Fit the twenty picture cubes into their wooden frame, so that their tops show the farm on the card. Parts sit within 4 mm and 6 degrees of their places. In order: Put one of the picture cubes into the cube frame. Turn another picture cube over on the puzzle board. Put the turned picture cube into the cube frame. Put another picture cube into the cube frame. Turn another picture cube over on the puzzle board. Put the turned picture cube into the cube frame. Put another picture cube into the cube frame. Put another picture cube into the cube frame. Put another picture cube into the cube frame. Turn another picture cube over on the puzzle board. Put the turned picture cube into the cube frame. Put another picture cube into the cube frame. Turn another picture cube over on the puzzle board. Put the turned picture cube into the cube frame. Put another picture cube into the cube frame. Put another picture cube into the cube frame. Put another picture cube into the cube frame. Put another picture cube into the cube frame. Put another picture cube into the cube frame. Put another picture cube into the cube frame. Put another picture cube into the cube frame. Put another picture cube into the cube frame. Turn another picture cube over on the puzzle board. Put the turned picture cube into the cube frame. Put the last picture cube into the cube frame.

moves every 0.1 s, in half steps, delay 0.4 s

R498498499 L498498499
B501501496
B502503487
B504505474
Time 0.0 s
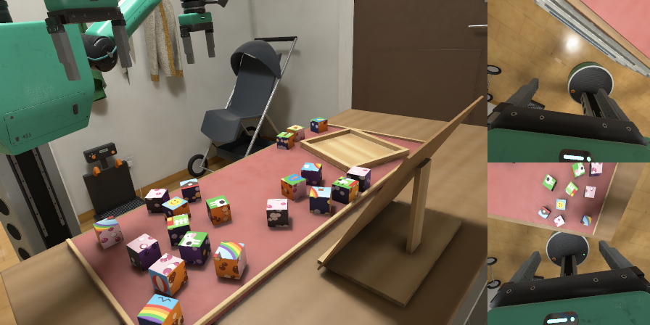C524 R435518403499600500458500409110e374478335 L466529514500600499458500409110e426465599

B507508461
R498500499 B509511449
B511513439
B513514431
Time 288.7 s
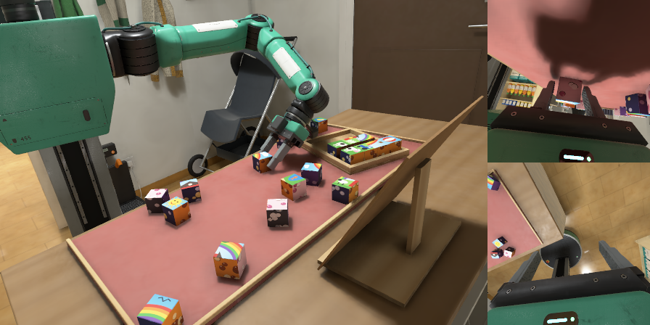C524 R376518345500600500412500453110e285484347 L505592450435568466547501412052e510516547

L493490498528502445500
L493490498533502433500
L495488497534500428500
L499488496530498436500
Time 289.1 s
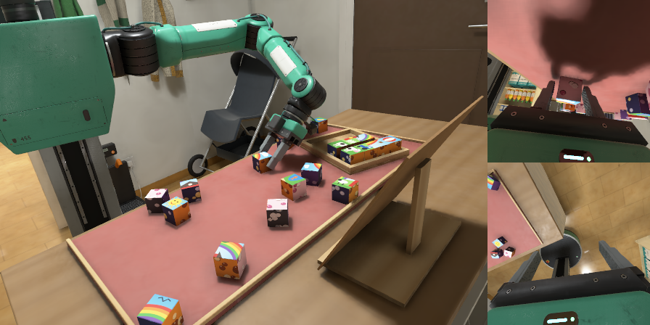C524 R376518346500600500412500453110e285484347 L505591450445578471547501412052e509516548

L499490496522500452500
L500494500515500471500
L499496502506500486500
hold
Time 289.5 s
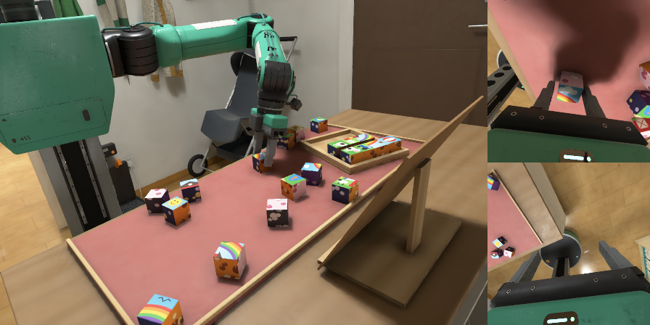C524 R376518345500600500412500453110e285484347 L504589449491599496547500412052e512516543

hold
hold
L501498502
L502498506500502500483
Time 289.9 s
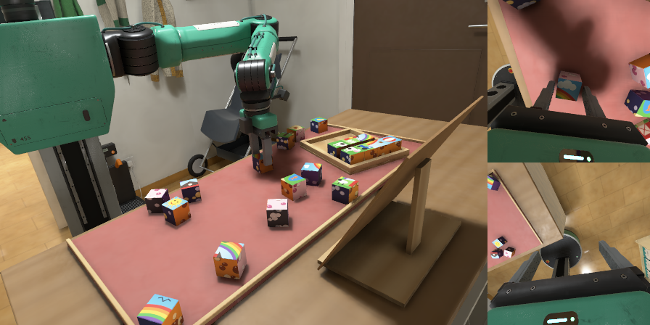C524 R376518345500600500412500453110e285484347 L504589449500600500547500412052e514517540

hold
hold
hold
L498496501
L498480501
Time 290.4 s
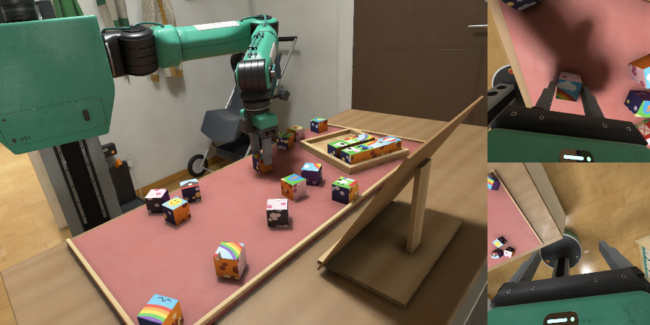C524 R376518345500600500412500453110e285484347 L504589450500600500546500411039e513517540

L498458501
L498440501
L501434502
L518444505
L542462509
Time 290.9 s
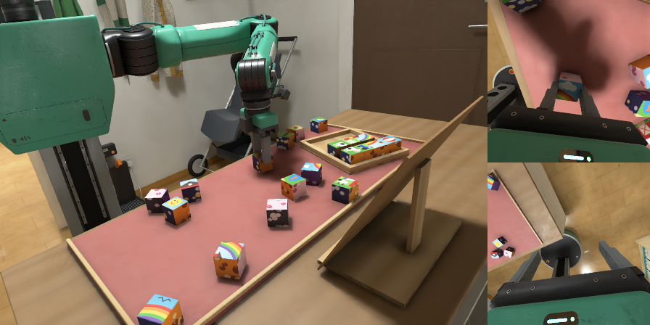C524 R376518345500600500412500453110e285484347 L504585450500600500546500411039e513517541

L581476515500502500500
L612482521
L628490527500502500500
L632494528502504499500
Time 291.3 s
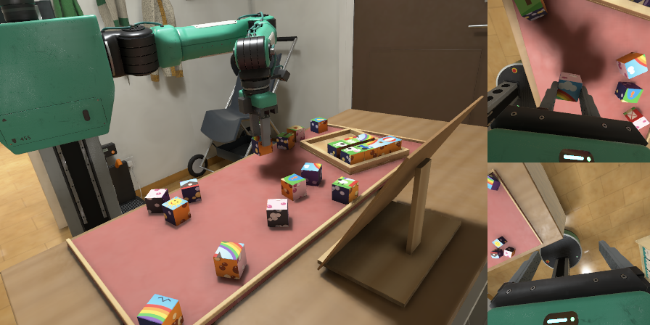C524 R376518345500600500412500453110e285484347 L507575451500600500546500411039e512516543

L632498526
L629498525501504498500
L630498527499504498500
L632498526499504498500
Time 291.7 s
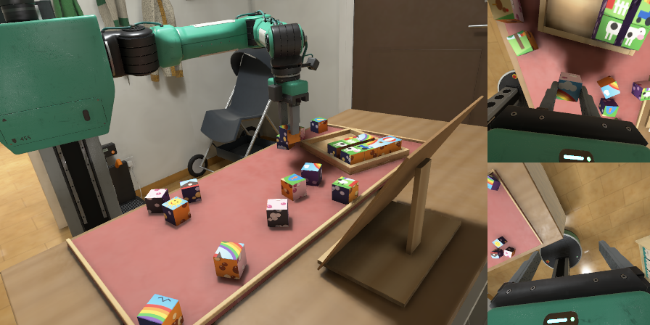C524 R376518346500600500412500453110e285484347 L534572456499600500544500410039e510515545

L632504526501504498500
L625510524
Re504500499 L597510519501502498500e520504453
L561508512
